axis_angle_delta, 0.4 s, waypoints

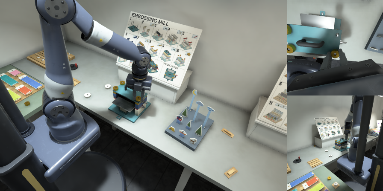R 339 -193 117, 0 0 -100, 40 -92 -1, 25. Base. Camera -202 -535 702, 65 38 -66, 54 -84 5

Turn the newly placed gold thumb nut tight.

position: 0.0 0.0 0.0; rotation: 0.00 0.00 -1.00 51.7; gripper: 1.5
base: 0.0 0.0 0.0
